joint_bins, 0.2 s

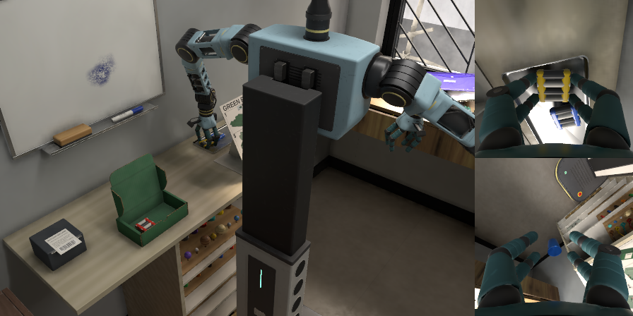R joints 36 50 -55 111 -115 83 94, 412 -165 1051, 0 21 -98, -72 68 15, 45, tips 19 -31 131, 19 31 131, -19 30 131, -19 -31 131. L joints 20 80 -81 71 -74 29 55, 240 582 870, 0 0 -100, 27 96 0, 46, tips 19 30 130, 19 -31 131, -19 -31 131, -19 31 131. Torso joints 931. Base. Camera -970 -547 1865, 65 52 -55, 62 -78 0

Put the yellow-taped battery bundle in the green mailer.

128 128 128 128 128 128 128 103 128 128 128 128 128 128 128 128 128 128 128 128 128 128 128 128 128 128 128 70 128 128 128 128 128 128 128 129 128 128 128 128 128 128 128 128
